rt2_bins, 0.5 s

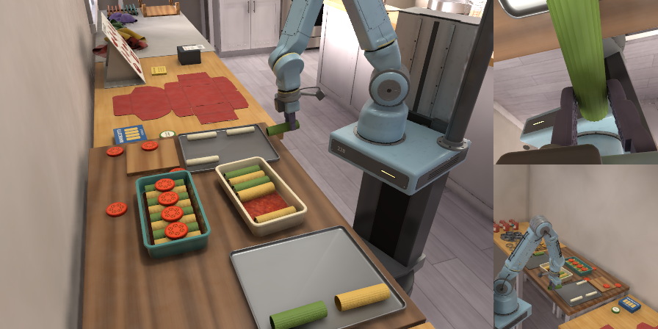R 345 -122 82, -10 12 -99, -36 -93 -7, 29. Camera 1093 632 616, -51 -67 -54, -79 61 0

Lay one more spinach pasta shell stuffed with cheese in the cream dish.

0 97 93 121 128 130 128 158
